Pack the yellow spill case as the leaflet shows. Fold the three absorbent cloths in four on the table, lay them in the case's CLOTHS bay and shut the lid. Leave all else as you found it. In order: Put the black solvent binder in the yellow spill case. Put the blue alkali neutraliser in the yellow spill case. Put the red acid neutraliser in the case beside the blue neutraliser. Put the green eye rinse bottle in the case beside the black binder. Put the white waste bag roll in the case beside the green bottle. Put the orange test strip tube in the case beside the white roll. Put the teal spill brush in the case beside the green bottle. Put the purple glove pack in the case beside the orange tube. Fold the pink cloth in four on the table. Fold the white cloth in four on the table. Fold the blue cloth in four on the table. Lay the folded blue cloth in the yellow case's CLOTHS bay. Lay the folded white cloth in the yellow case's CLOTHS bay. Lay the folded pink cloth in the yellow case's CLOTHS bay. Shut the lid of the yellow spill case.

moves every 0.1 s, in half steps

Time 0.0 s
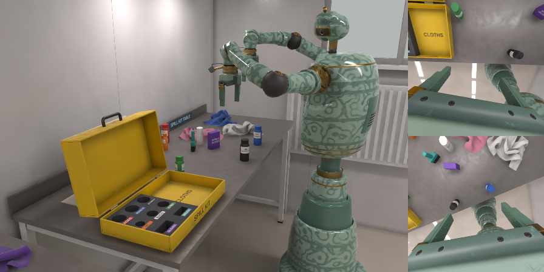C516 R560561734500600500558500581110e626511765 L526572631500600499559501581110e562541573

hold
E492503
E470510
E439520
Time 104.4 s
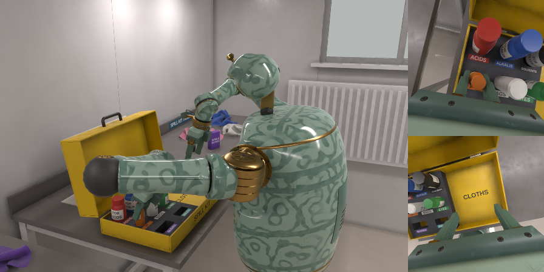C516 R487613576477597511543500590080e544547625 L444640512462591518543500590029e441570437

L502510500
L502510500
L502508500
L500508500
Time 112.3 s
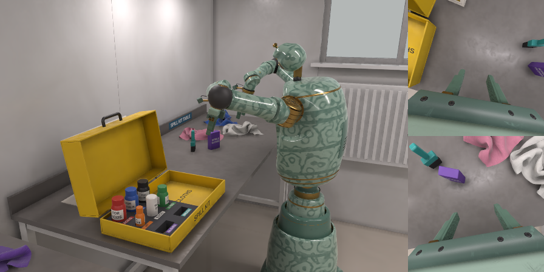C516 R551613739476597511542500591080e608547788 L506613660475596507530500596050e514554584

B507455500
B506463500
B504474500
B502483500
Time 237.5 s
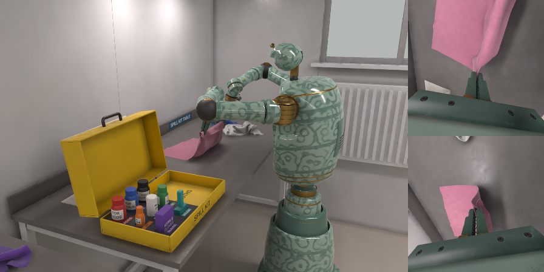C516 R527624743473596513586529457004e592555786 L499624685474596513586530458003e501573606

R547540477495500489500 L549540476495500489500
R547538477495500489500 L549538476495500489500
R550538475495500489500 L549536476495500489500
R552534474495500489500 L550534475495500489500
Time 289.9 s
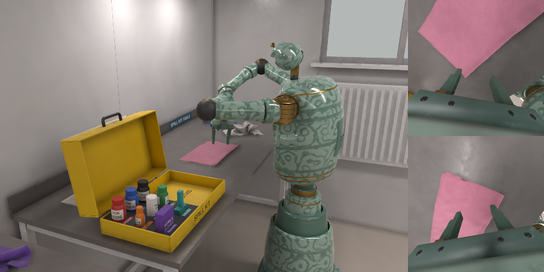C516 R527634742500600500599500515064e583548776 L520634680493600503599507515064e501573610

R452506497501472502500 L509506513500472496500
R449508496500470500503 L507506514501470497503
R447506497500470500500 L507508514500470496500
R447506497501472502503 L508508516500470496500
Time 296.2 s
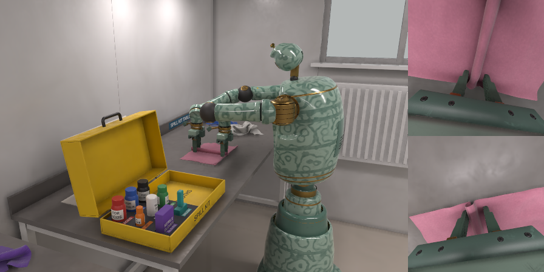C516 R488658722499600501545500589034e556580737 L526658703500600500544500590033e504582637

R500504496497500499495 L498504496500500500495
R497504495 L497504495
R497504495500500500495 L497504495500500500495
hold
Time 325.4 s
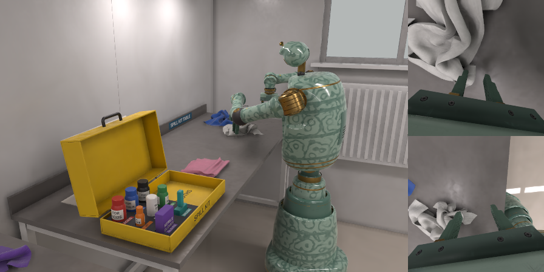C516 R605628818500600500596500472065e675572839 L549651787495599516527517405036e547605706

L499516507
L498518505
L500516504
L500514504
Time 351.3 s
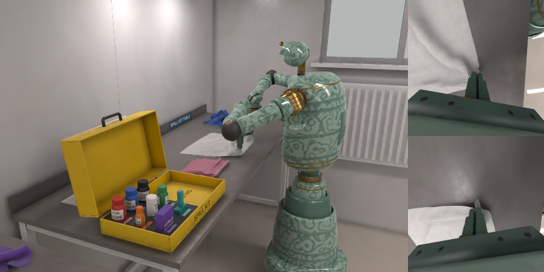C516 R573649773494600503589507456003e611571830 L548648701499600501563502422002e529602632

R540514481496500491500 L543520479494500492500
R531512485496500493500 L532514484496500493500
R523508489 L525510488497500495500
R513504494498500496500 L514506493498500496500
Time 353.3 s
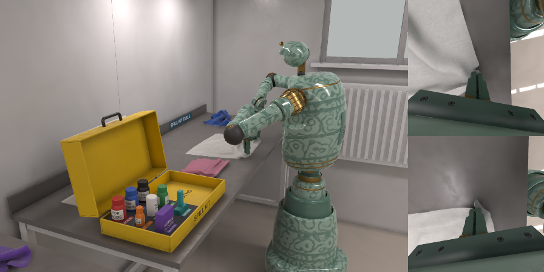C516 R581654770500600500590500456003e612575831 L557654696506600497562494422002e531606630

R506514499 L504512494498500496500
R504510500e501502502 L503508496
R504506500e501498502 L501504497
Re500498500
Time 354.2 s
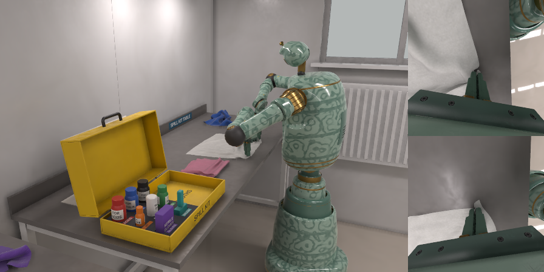C516 R583657770500600500590500456003e612576831 L557656696508600496562492422002e532607629

R507500496500500500514 L501500497500500500506
R507500496
R507498496500500500508 L501498497
R507498496 L501498497500500500504
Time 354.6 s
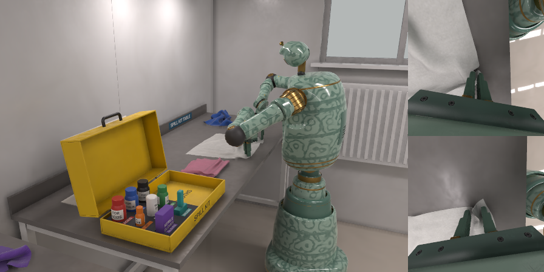C516 R584657769500600500590500456025e612576831 L557656695508600496562492422008e532607628

R509498496500500500508 L501498497500500500506
R509500496 L503500496
R507500496500500500508 L503500496500500500503
R507500496
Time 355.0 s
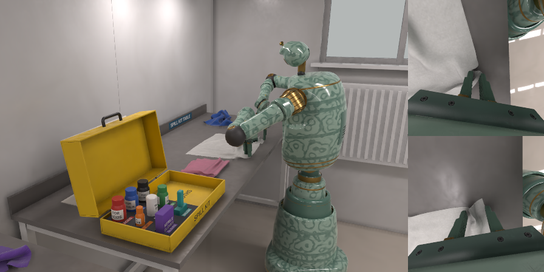C516 R586657769500600500590500456041e612576831 L557656694508600496562492422015e533607627

R507500496500500500508 L502500499500500500504
R509498496 L501500497
R509498496500500500508 L501498497500500500503
R507500496 L501498497
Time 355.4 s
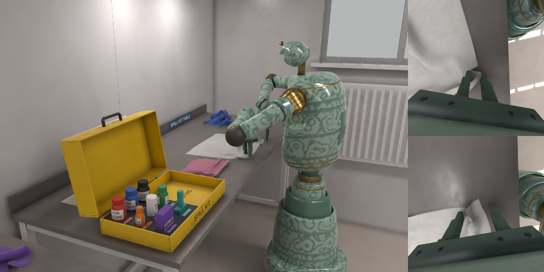C516 R587657768500600500590500456057e612576831 L558656694508600496562492422022e533607627

R507500496500500500508 L501500497500500500503
R507500496 L503500496
R507498496
R505498497
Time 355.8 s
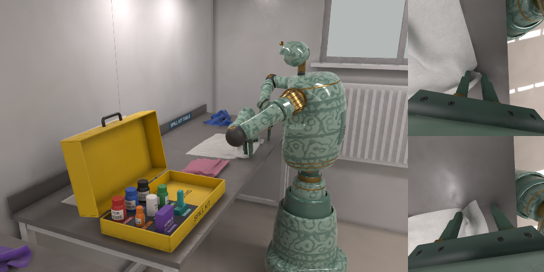C516 R589657767500600500590500456065e612577831 L558656694508600496562492422025e533607627

hold
hold
R496486502 L497486504500496500504
R491470504500500500504 L495470507501490502511
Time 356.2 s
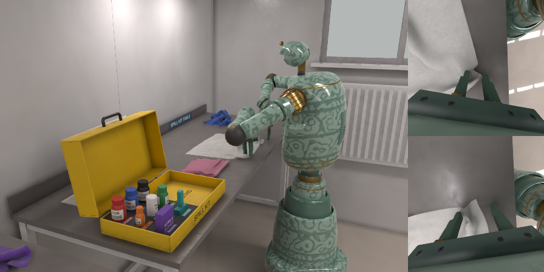C516 R588655767500600500590500456065e612576831 L557654694508600496564492424036e532606627

R486454509 L491456513499484503500
R483446511500498500500 L489450514499480503506
R476446514501494502500 L489450514501476502500
R468454516503488501500 L489456510501472502505
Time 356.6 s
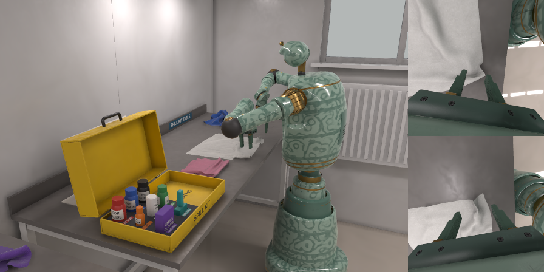C516 R583644770499600500591501459069e614569832 L555644697506600497576493435047e528598630

R460462519503482501500 L488464503499470503500
R457470521504478503500 L487472500499470503504
R453474523502476504500 L488474499501470502500
R453474523502476504500 L488474499501468502505
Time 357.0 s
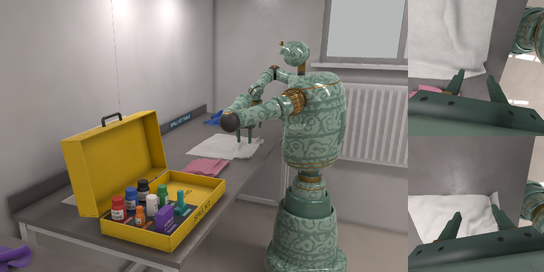C516 R573638775497600501597503474069e614563831 L552637697505600499589495454056e527591630

R453474523504476503500 L488474499499468503500
R453474523504476503500 L488476499500468504504e497480499
R451474524504476503500 L486474498500468504500e498482496
R453476523504476503500 L486474498501470502505
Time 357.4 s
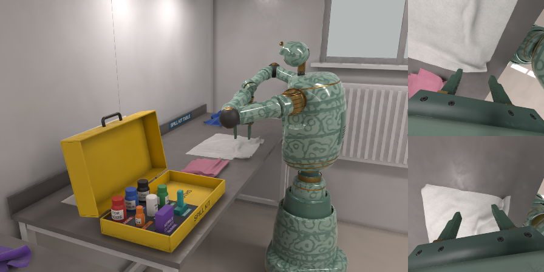C516 R563632780495600503600505493069e613559830 L549632697503600499597497477065e526586629

R453474523504476503500 L488474499501470502500
R455476522502476504500 L490476498499470503503
R460478519502478504500 L490478498499472503500
R466482517502482504500 L490482498501476502500
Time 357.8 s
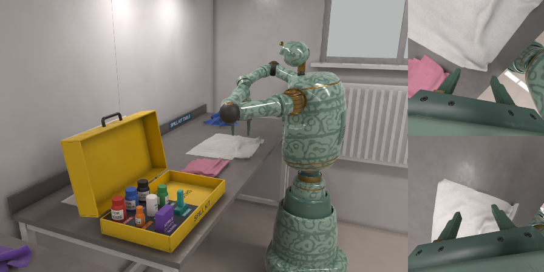C516 R554627784493600503599507510069e612556828 L546627697501600500600499499068e526581628

R475484512502486504500 L493486499501482502500
R482488509501490502500 L496490500501488502500
R491494504
hold
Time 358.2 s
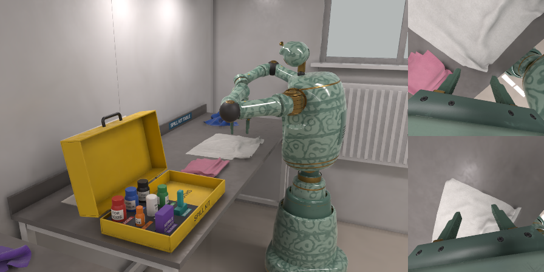C516 R550626786492600503598507516069e611555827 L545626697500600500600500506068e526579627

hold
L502498499
R500500500 L502500499500498500500
R490504494503494501500 L505504506500492500500
R478510486503488501500 L511510513500486500500
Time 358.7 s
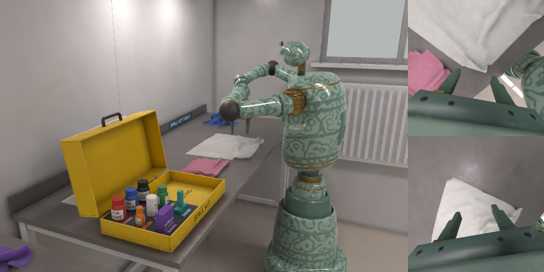C516 R549626785491600504598508519069e610555826 L546626697500600500600500510068e526579628

R463516478503482501500 L516514519500480500500
R454518474504478500500 L520520523500474500500
R448520472504474500500 L522522527500470500500
R448522470503472501500 L524522526500468500500
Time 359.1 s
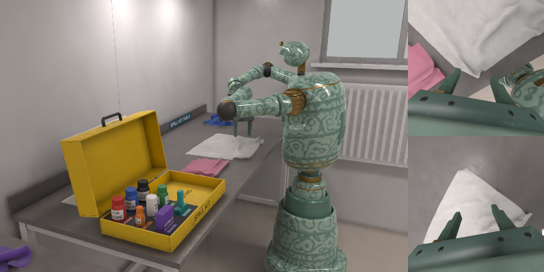C516 R538631780491599505593506536069e601557820 L550631703500600500595500530068e523580634

R445524469504472503500 L525522528500468500500
R445522469505472502500 L525522528500468500500
R445522469505472502500 L525522528500468500500e493514541
R445522469504472503500 L523522529501468502500
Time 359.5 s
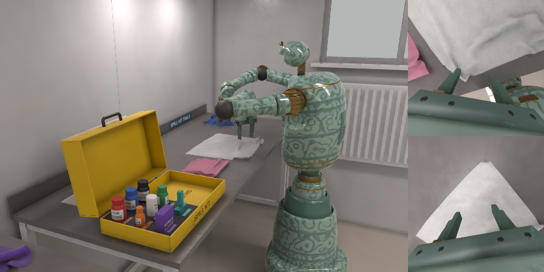C516 R526636773490599506584505555069e591561810 L556636709500600499585500552068e522581644

R446522471504474503500 L523524529503468501500
R448524470504472503500 L525524528502468499500
R448526467505470502500 L525524528500468500500
R450526466504470500500 L523524529500468500500
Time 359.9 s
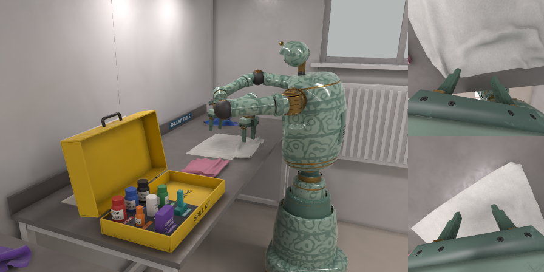C516 R515641766488599507570504571069e583566799 L561641715500600499570501571068e521583654

R450526466504470500500 L522526532502468499500
R455528466504468500500 L523530529502468499500
R457530467504468500500 L520530528501468502500
R459532471504470500500 L519530526501472502500
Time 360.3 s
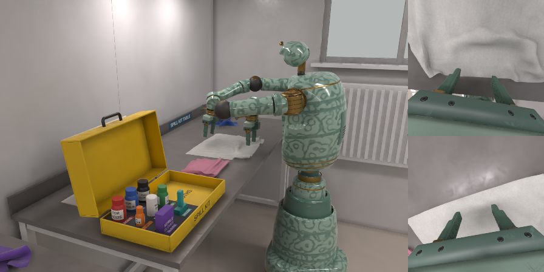C516 R505648759488599506551501586069e577574784 L565648722500600499551501586068e522586663

R471536481503480501500 L513536518502482499500e507534519
R483538493 L506538508502492499500e506540504
R491534500 L503534501
R496524502 L502524499
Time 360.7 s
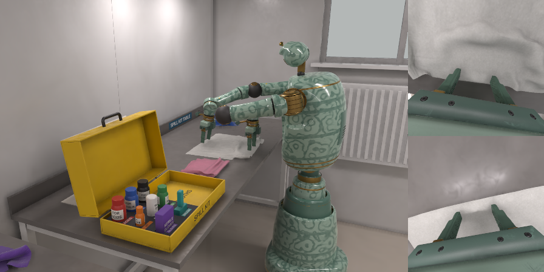C516 R501655758487599506546500589069e575582776 L566656723500600500545500589068e523592666

R500512500 L502512499
R500504500
hold
hold
L502500499
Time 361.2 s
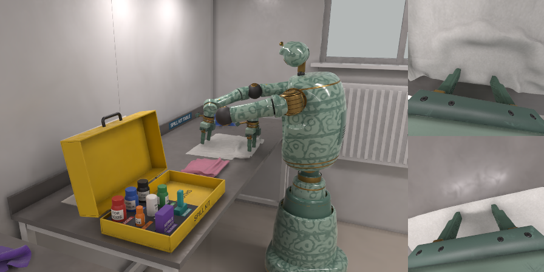C516 R501657758487599507546500589069e575583775 L566657723500600500546500589068e523594665

R500500500 L502502499
R500502500 L502504499
R502504499 L500504500
R500504500 L500504500
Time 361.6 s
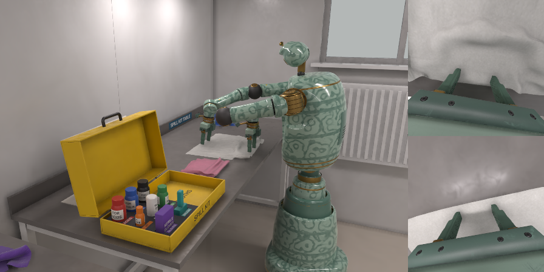C516 R501657758487599507546500589069e575583775 L566657723500600500546500589068e523594665

R500504500
L500502500
R500502500 L500504500
R500504500
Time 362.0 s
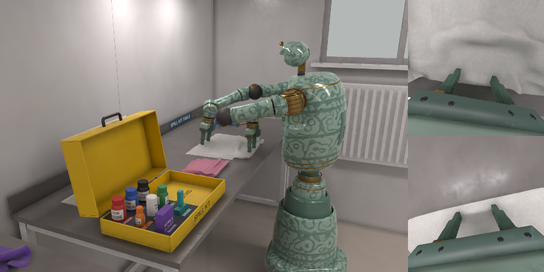C516 R501658758487599507546500589069e575584774 L567658723500600501546499589068e523595665

L500504500498500501503
hold
L500504500500500500503
R500504500 L502504499500500500497
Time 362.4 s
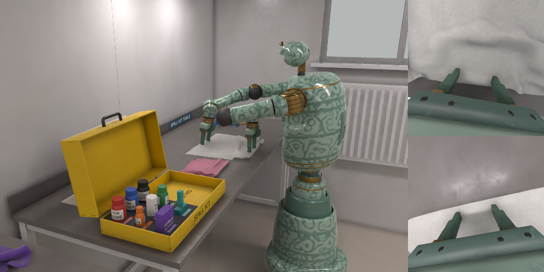C516 R501658758487599507546500589069e575584774 L567658723501600501545499589068e523595665

hold
hold
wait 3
R502504499498500501497 L502504499498500501497
R502504499498500501492 L502504499498500501493
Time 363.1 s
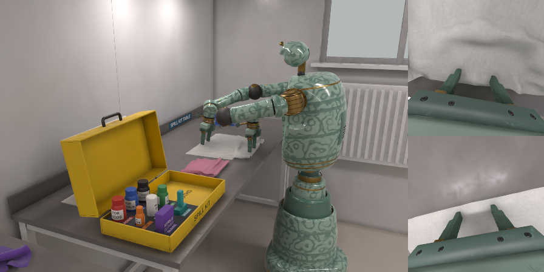C516 R501658758487599507546500589060e575584774 L567658723500600500545500589061e523595665

R502504499
R502504499500500500496 L501504497500500500495
R504504498 L503504496
R504504498498500501495 L503504496498500501496
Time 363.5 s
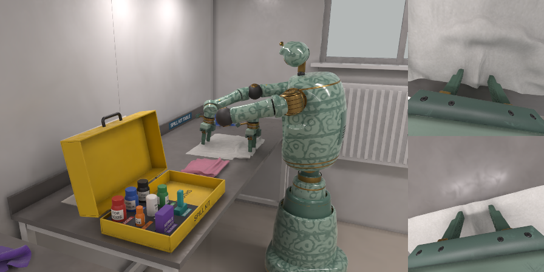C516 R501658758487599507546500589051e575584774 L567658723500600501545499589052e523595665

R504504498 L504504498
R504504498499500498495 L504504498498500501495
R504504498499500498500
R503504496498500501496 L503504496500500500495
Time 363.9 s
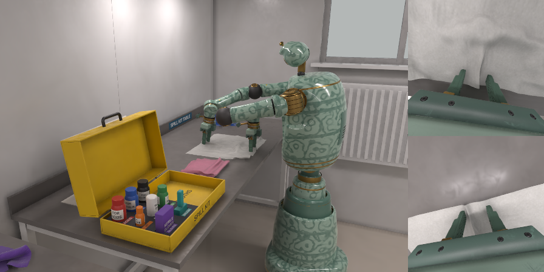C516 R502658758487599507546500589042e575583775 L568658723500600500545500589042e523594666

hold
R503504496500500500495 L503504496498500501496
hold
R504504498497500499495 L504504498500502500495
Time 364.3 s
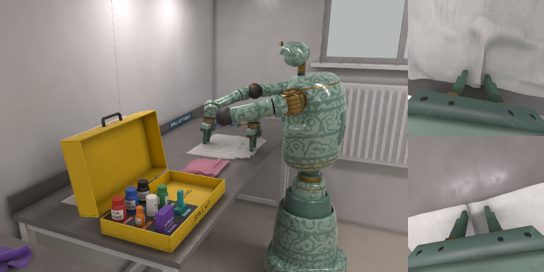C516 R502658757487599507546500589032e575583776 L568658723500600501545500589033e523594666

R505504497 L504504498
R504504498500500500496 L503504496497500499495
R504504498 L505504496
R504504498500500500495 L504504498500500500495
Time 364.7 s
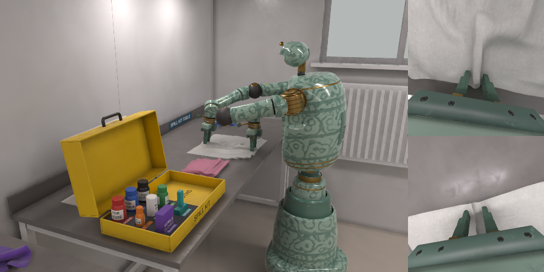C516 R503658757487599507546500589023e575583776 L568658722500600500546500589023e523594666

R504504498 L504504498
R504504498500500500495 L503504496498500501496
R504504498
R504504498497500499496 L504504498500500500495
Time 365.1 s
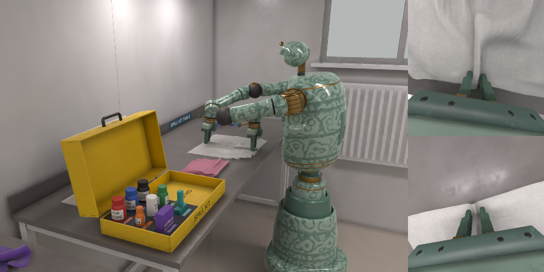C516 R503658757487599507546500589014e575582777 L569658722500600500546500589014e523594666

R504504498
R504504498500500500495 L503504496500500500496
R505504497 L503504496
R505504497500500500497 L503504496498500501495
